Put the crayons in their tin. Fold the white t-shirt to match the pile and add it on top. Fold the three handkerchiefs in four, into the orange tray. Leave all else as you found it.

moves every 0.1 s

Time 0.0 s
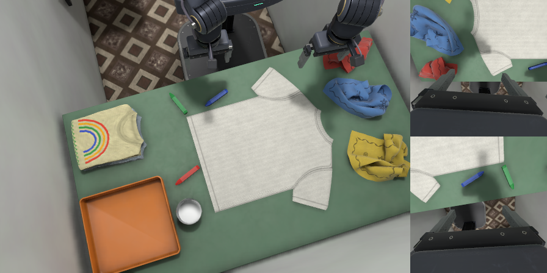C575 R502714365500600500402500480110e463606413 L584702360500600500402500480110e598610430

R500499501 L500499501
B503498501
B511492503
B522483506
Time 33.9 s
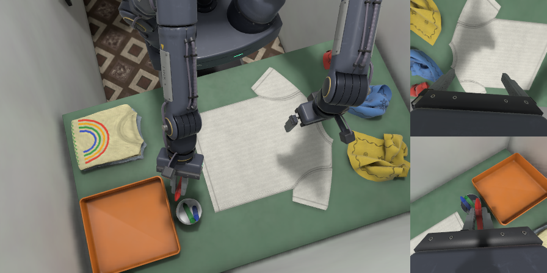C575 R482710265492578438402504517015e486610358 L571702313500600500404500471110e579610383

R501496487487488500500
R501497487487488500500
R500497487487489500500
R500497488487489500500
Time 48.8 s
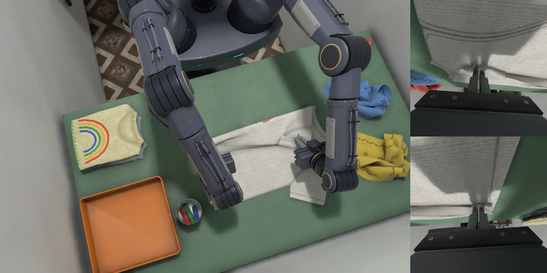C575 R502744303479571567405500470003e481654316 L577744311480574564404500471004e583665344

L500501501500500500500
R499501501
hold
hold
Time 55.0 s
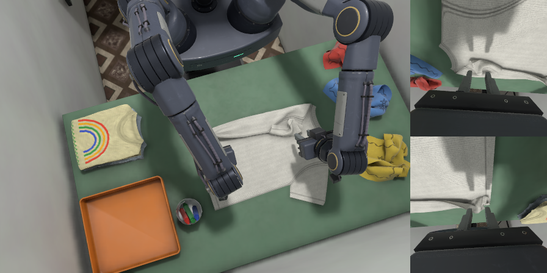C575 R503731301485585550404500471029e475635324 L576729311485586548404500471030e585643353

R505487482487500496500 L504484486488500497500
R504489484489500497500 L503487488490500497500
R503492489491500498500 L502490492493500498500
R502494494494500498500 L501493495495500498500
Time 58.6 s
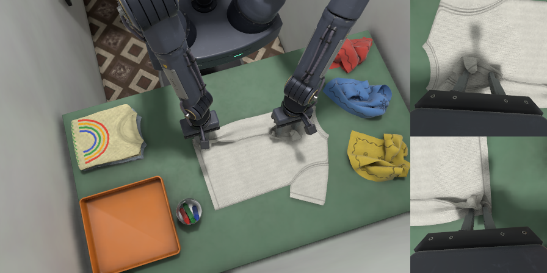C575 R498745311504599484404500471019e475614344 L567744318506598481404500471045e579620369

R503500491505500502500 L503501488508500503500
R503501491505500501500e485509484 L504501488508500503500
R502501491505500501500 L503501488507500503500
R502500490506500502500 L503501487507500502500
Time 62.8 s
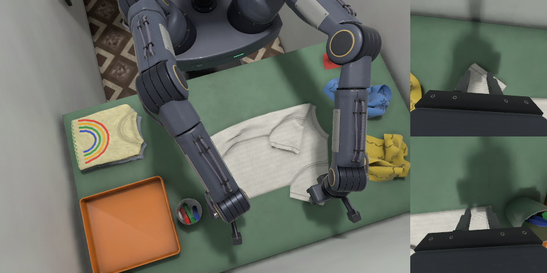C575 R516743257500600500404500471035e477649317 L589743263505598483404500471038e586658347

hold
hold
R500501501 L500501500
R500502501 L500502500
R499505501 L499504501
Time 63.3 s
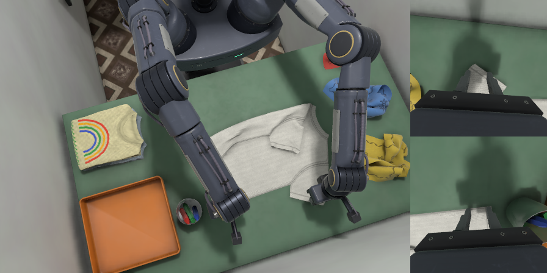C575 R516743257500600500404500471035e478650317 L589743263505598483404500471038e586658347

R498507502 L499506501
R498508502 L500507501
R499507501 L500507501
R499505501 L500505501
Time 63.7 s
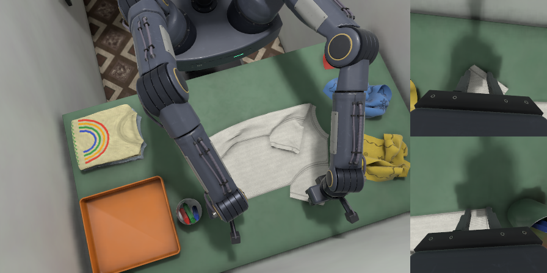C575 R515747258500600500404500471035e478651316 L589746263505598483404500471038e586660346

R499502501 L500502501
hold
hold
R499501501500500500497 L499502501500500500497
hold
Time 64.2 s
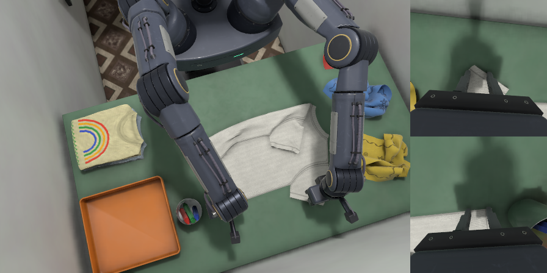C575 R515747258500600500404500471035e478652316 L589747263505598483404500471038e586660346

hold
L500502502500500500497
hold
R500501501500500500497 L500502502500500500497
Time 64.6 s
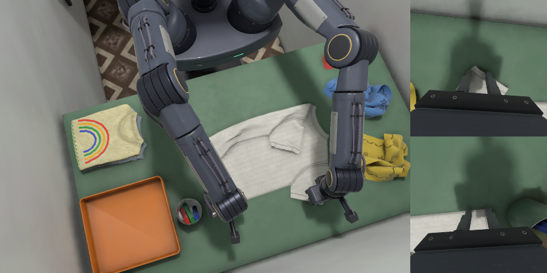C575 R515747257500600500404500471032e478652316 L589747263505598483404499471033e586660346

hold
R500501502500500500497 L499502501500500500497
hold
R500501501500499500497 L499502502500500500497
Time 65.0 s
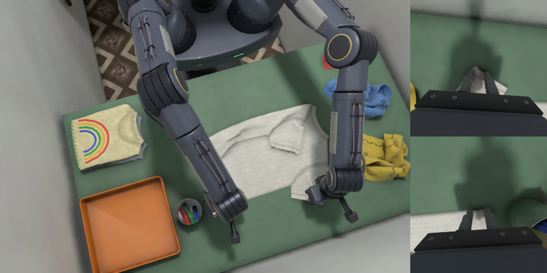C575 R515747257500600500404500471027e478652316 L589747263505598483404499471027e586660346

hold
R500501501500500500497 L500502502501500500497
hold
R500501502500500500497 L499502501500500500497
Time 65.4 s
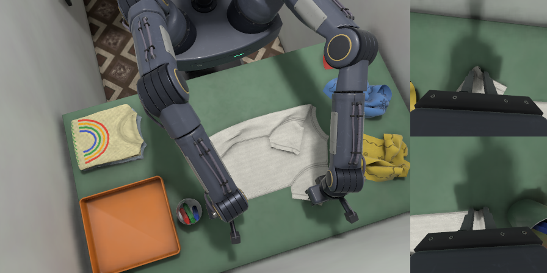C575 R515747257500600500405500470022e478652316 L589747263505598483404500471022e586660346

hold
R500501501500500500497 L500502502500500500497
hold
R499501502500500500497 L500502501500500500497
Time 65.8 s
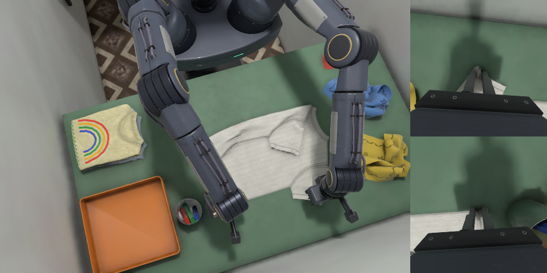C575 R515747257499600500405499470016e478652316 L589747263505598483404499471016e586660346

hold
R500501501500500500497 L499502502500500500497
R500501501
R500501501500500500497 L500502502500500499497
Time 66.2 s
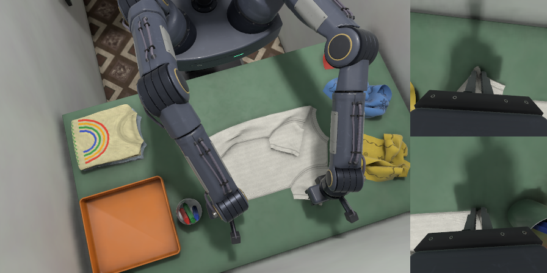C575 R515747257499600500405499470011e478652316 L589747263505598483404499471011e586660346

hold
R499501502500500500497 L500502501501500500497
hold
hold
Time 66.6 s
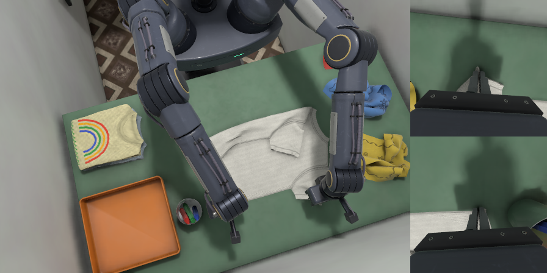C575 R515747258499600500405499470004e478652316 L589747263505598483404500470004e585661346

R500501501
hold
R499501501500500500507 L500502502500500500507
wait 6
R500501501500500500504 L499502502500500500504
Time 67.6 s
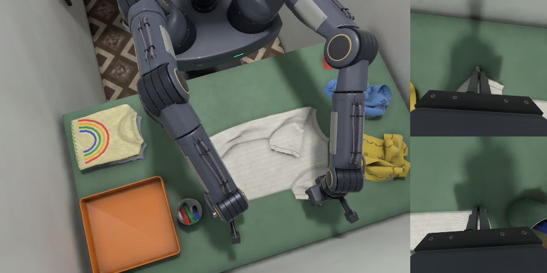C575 R515747257499600500405500470004e478652316 L589747263505598483404499470004e586660346

Le491498497
Le484496495
Le484497495
Le483498495
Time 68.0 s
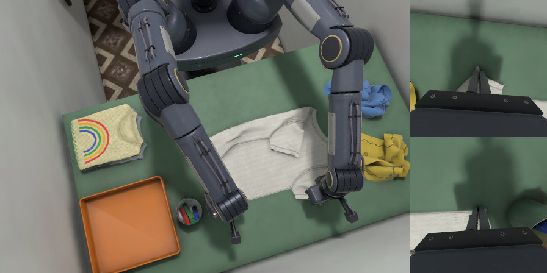C575 R515747257499600500404500470004e478652316 L589747263505598483404499470004e581658345

Le482499494
Le483500495
Le483502494
Le483503495
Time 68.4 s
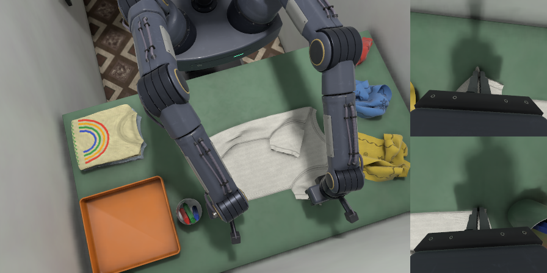C575 R515747257499600500405500470004e478652316 L589747263505598483405499470004e573656343

Le483504495
R499501502499500499500 L499500502500500499500
R499499502498500499500 L499497503499500499500
R499497502496500499500 L499490505497500499500
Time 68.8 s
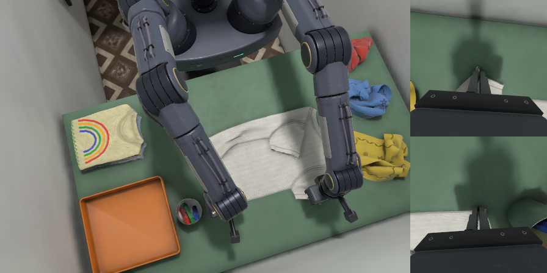C575 R515747257500600499404500470004e477651316 L589746263505598482405500470004e569655343

R499494503494500499500 L498483507495500499500
R499490504493500498500 L497478508494500498500e492472510
R499489504492500498500 L498476510494500498500
R498490505491500498500 L496477512494500498500
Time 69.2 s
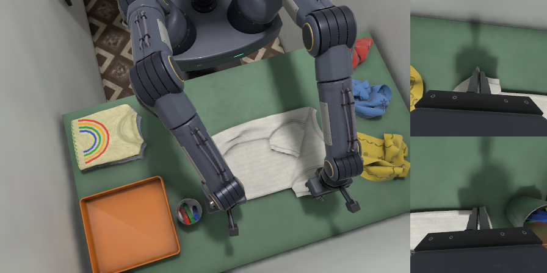C575 R515744259503599488404499470004e475642320 L588738266508596474404500470004e566642348

R498490506491500497500 L496478515494500498500
R498490506492500497500 L495479517493500498500
R498491507492500497500 L495481518493500498500
R498492508491500497500 L494483520493500497500
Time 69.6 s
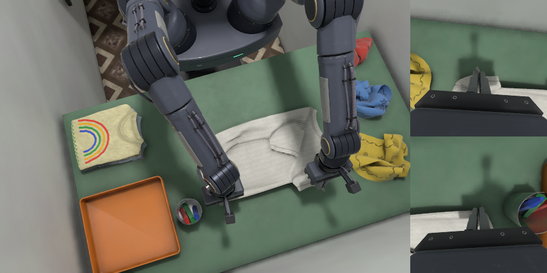C575 R514740261507597476404500470004e474633325 L586729273511593464404499471004e564628356

R497493508491500498500 L493485521493500497500
R497493508491500498500 L493487522493500498500
R498494508491500497500 L494490523493500498500
R498495508491500497500 L493492524493500498500
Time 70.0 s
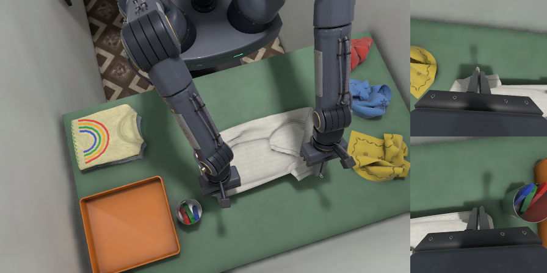C575 R513737264512592463404500470004e476626331 L583723282514588454404500471004e560618365

R497496509491500498500 L492495525493500498500
R497497510490500498500 L492498525493500498500
R497498509490500497500 L493502525493500497500
R497500509491500497500 L493505524492500497500
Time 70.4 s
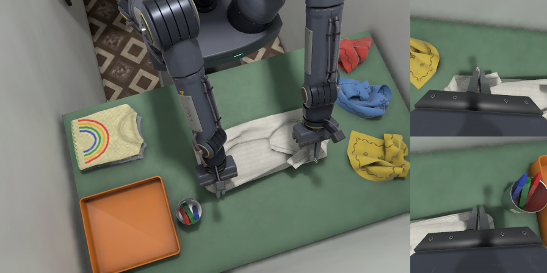C575 R512736268516585450405500470004e486622340 L579723293517581444404500471004e556613372

R497501509491501498500 L492508523492500498500
R498502508490501498500 L493512522492500498500
R498502507489500497500e546518521 L494514521492500497500
R497504506489500497500e542523518 L494517518492500497500
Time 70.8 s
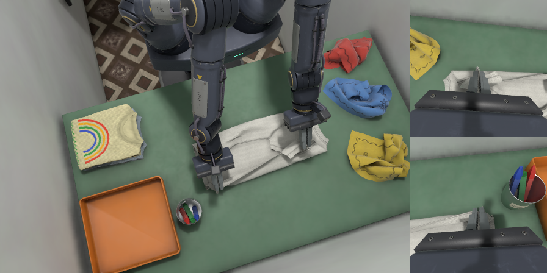C575 R511737271519576438404500471004e504626349 L576728303520573435404500471004e551613371

R498505505490500497500e539527515 L494520516492500498500e496517479
R498506504491500497500 L496520513492500498500e500520476
R499506504491500497500 L498519511493500498500e498523476
R499504503492500498500 L498515507495500498500e499520481
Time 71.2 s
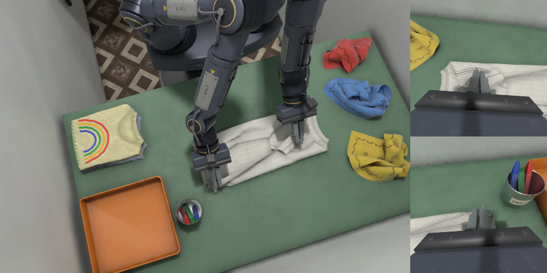C575 R510740273522565428404500471004e519637355 L575736308522564427404500471004e550622361

R498502502495500499500 L498510505496500499500e502515486
R499501502 L499505503e504509492
R499501501499500500500 Le502504497
hold
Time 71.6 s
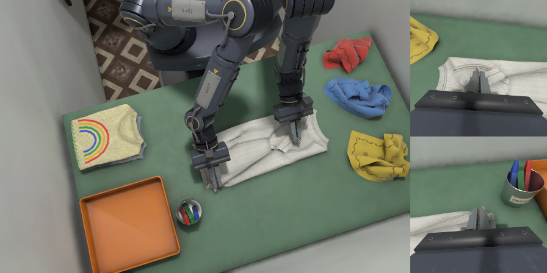C575 R510741273523562425404499470004e522641356 L574740310523562425404499471004e551626358

hold
R500499501500500500520 L499499501500500499536
hold
hold
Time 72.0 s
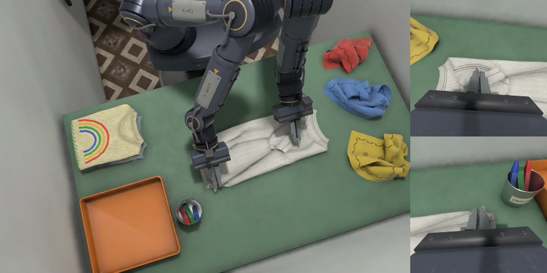C575 R510741273523561424404499470004e522641356 L574740310523561425404500471004e550626358

R499500501
hold
hold
hold
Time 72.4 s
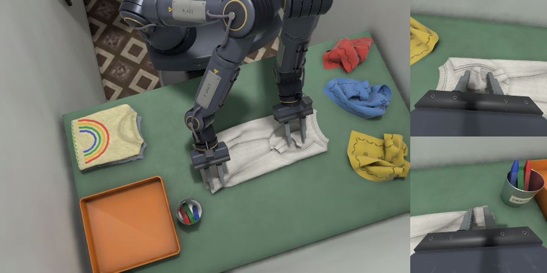C575 R510741273523561424404499470024e522642356 L574740310523562425404500471040e550626358

R499499502
L500499502
R499498503
R499498503 L499498502
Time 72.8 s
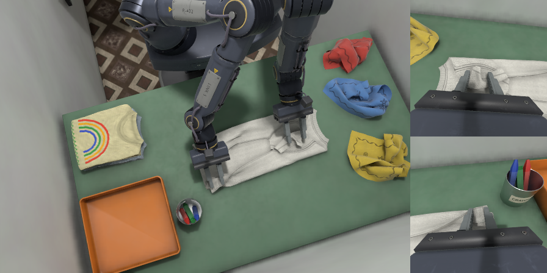C575 R509741274523561424404499470024e522641357 L574740310523562425404500471040e550626358

R499497503 L499497503
R499496504 L499496503
R499494504501500500500 L498494503
R499491503502500500500 L498492503501500501500
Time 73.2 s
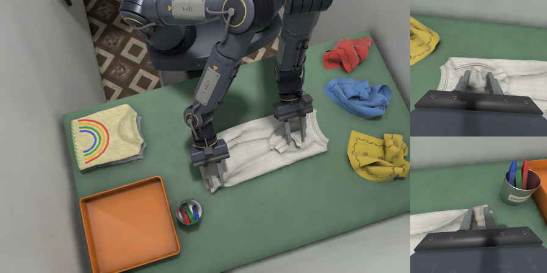C575 R509739275523562425404499470024e522639357 L574738311523562425404500471040e550624359

R500489502505500501500 L498490502505500502500
R501488501508500502500 L498489500509500502500
R501486500512500503500 L498486498511500503500
R501485498514500504500 L497485496514500504500
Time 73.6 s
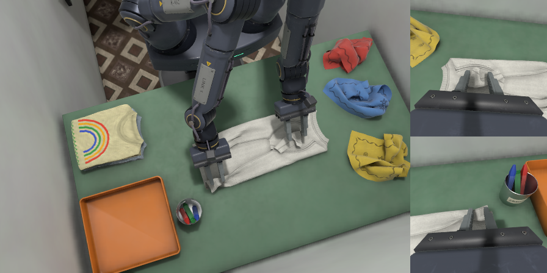C575 R510734276521571433404500470024e511627356 L573733311521571432404500471040e551616368

R501485497515500505500 L497485495516500505500
R501487496516500505500 L497487495515500505500
R501487494515500505500 L499490494515500505500
R500489492514500505500 L499494493516500504500
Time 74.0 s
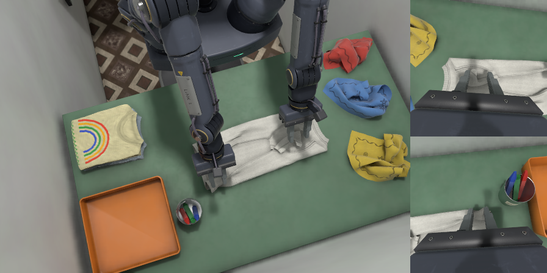C575 R510728273515586451404499471024e480615345 L572728308515586450404499471040e552610375

R502495492514500504500 L500497492516500504500
R502500493515500504500 L501500492516500505500
R503503494515500504500 L502502492516500505500
R503503493515500504500 L502503491516500505500
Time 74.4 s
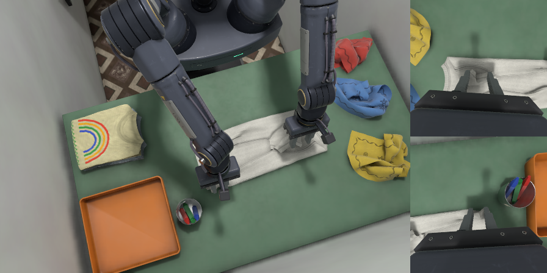C575 R511728269508595471404499471024e468622333 L573728304508596473404500471040e554613371

R503503493514500504500 L501503491516500505500
R503503492514500504500 L501502491515500504500
R503503492514500504500 L502502491515500504500
R503503492514500504500 L502503491515500505500
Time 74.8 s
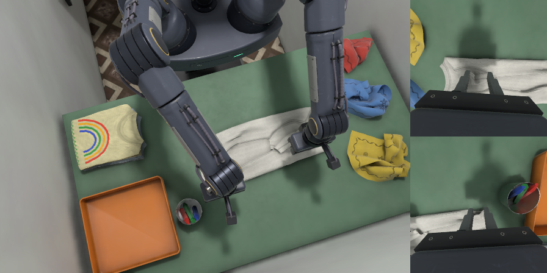C575 R513729265502600493404500470024e470632325 L573729299501600497404500471040e556622361

R503502493513500504500 L501503492514500505500
R502502494511500504500 L501502493513500504500
R501501496509500503500 L501501494511500503500
R501501498506500502500 L500501496507500502500
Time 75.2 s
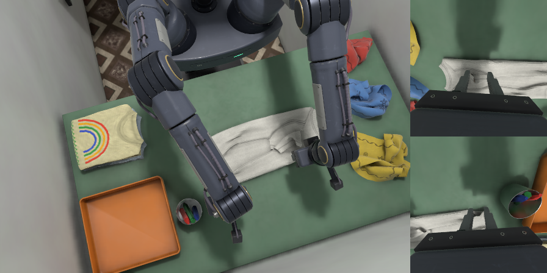C575 R514730262496599510405499470024e476645319 L574730295495598516404500471040e559633352

R500500499503500501500 L500500499503500501500
R500499501501500500500
hold
L500499501500500500500
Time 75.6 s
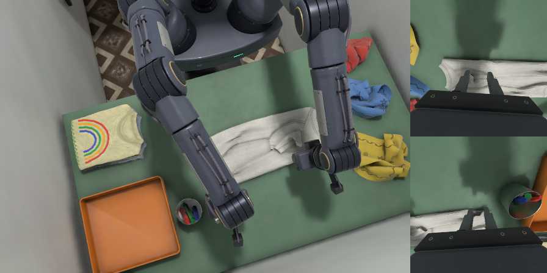C575 R514730262496599513405500470024e477647318 L574730295494598519404500471040e560636351

hold
R500500501500500500497 L500500501500500500505
R499503501 L499503501
R498508501501500500500 L499508502501500500500
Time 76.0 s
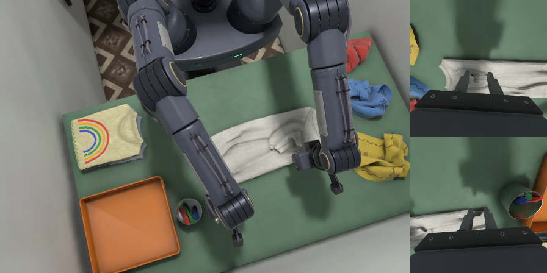C575 R514730262496599513405500470024e477648318 L574730295494598519404500471040e560636350

R498516501502500501500 L500516503503500501500
R497523501502500501500 L500524503503500501500
R496524504 L499524505503500501500
R496520506501500500500 L497519508
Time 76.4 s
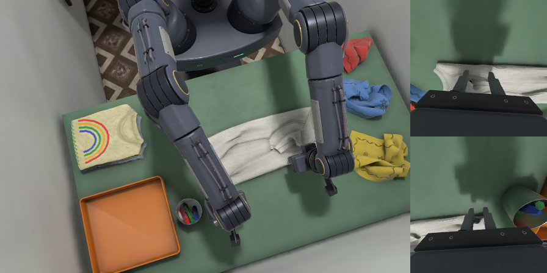C575 R513740262495599516405500470021e477653316 L574740296493597524404500471045e561642347

R497513509 L497513510e496504498
R497507511 L497507511
R496502511 L496503513
R496500512 L496500513
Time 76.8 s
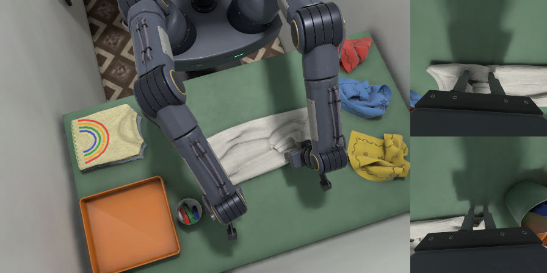C575 R511744266495598517405500470021e476652316 L572744300492597524404500471045e559641347

R496499512 L496500514
R497499512499500500500 L496500514
R497499511498500500500 L496499513498500499500
R497499511497500499500e492490502 L496499513496500499500
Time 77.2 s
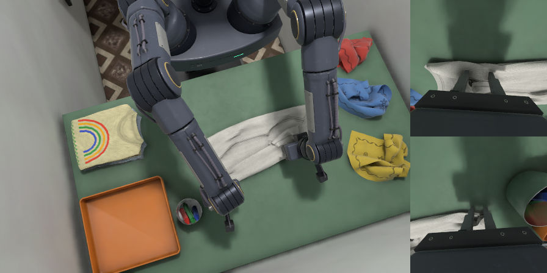C575 R510744271495599515405499470021e474646318 L570744306493597523404500471045e558636350

R497500510497500499500 L497499514495500499500
R497500509496500499500 L497499514495500498500
R498500510496500499500 L497499513495500498500
R497500510496500499500 L496499514494500498500
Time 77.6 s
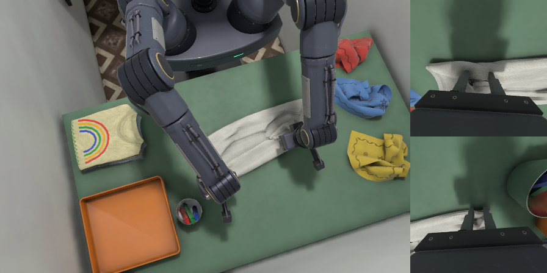C575 R508745275496599510404499470021e470641320 L569744311495599515404500471045e556629355

R497500509496500499500 L496500514494500498500
R498500509496500499500 L497499514494500499500
R498500509496500498500 L497499515494500499500
R498500510496500498500 L496499516494500498500
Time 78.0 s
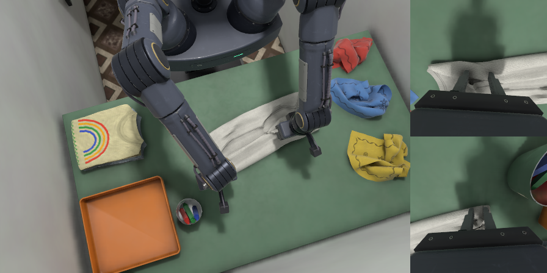C575 R508745278498600504405499470021e469636322 L568744316497600507404499471045e555623360

R497499510495500499500 L495499516494500498500
R497499510495500499500 L496499515494500498500
R497499510495500499500 L496499516494500498500
R497500510495500498500 L496499516493500498500
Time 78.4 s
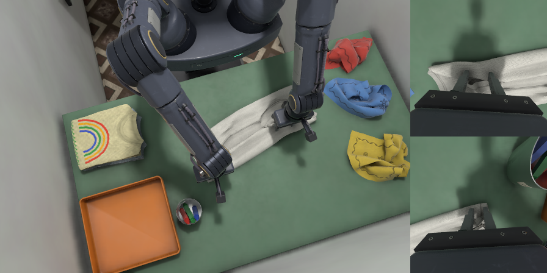C575 R506745283500600496404499470021e468631326 L565744324501600497404500471045e554618365

R498499510495500498500 L496499516493500498500
R497499509496500499500 L497499516494500498500
R497497509497500499500 L497498515495500498500
R497495510497500499500 L497495514496500499500
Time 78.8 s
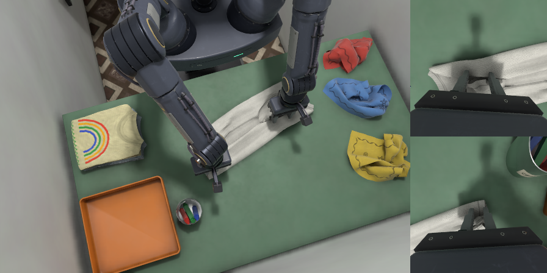C575 R505745286503600490404500470021e468627329 L564744330503599488404500471045e553614370

R497487509499500500500 L498487512500500500500
R498478509503500501500 L499479509504500501500
R498472509506500502500 L499474507507500502500
R498470509507500502500 L500472506508500502500
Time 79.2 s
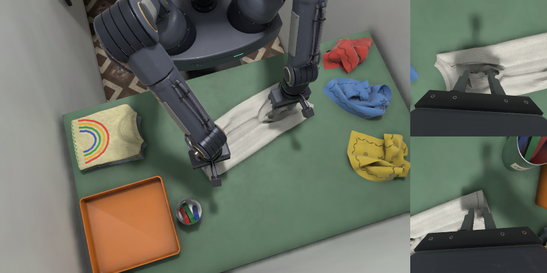C575 R504736290502600493404500471021e464621333 L563736335502600491404500471045e552609377

R498474507506500502500 L501476504507500502500
R498481505504500501500 L500483503505499502500e498496508
R500489504 L500490503503500501500
R500495502501500500500
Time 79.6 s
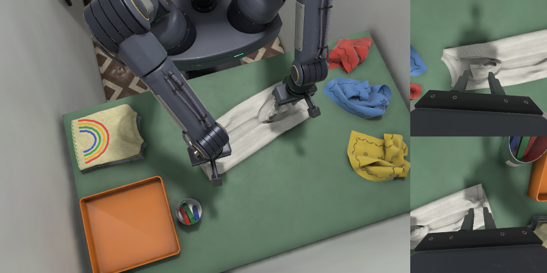C575 R503728292500600499404500470021e461619336 L563728336500600499405499470045e552606382

hold
hold
R499500501
hold
hold
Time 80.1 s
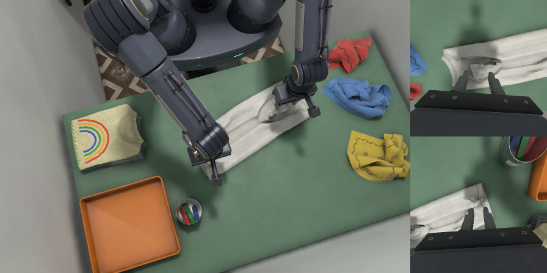C575 R503728292500600500404500470021e461619336 L563728336500600499404500471045e552606382

R499500500
hold
hold
R501500501500500501540 L500499500501499500490
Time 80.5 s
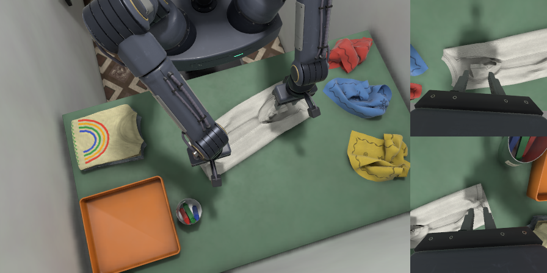C575 R503728292500600500404500470021e461619336 L563728336500600500404500471045e552606382

R504501503500499501540 L500500499502498501500
R508503505500497500540 L501502499503497501500
R514505508500495500540 L502505497505495502500
R521507510500493500538 L502506495508492504500
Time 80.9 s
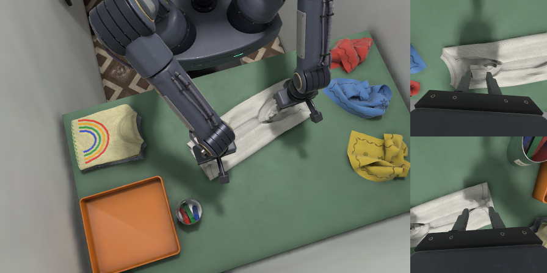C575 R508730295499600500406499465053e464620335 L564729334497600506407499464035e552608379

R526510512500492500500 L503508494510490505500
R528511513500491500500 L504509493511490505500
R529511514500491500500 L504509493511489505500
R527511513500492500500 L503508493510490505500
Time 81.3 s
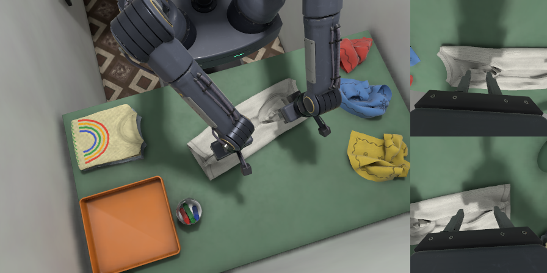C575 R520735300499600500412499453070e472623333 L566733331487597521414500450035e554616368

R522512511500493500500 L502509495509492505500
R517513508500495499500 L502511496508493504500
R510514505500497499500 L501513498506496503500
R504515503500498500500 L500513500505498503500
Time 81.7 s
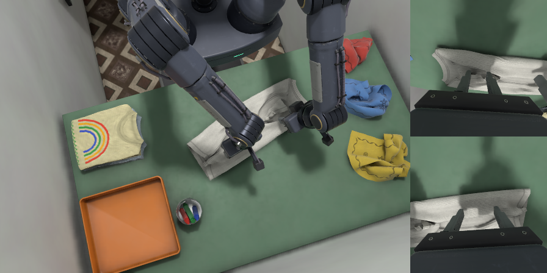C575 R526741303499600500415500447070e479627332 L566739329479593531418501442035e557624359

R501515502 L500512500504499503500
R500513501 L500511501503500503500
R499509500 L500508501
R499506501 L500505501
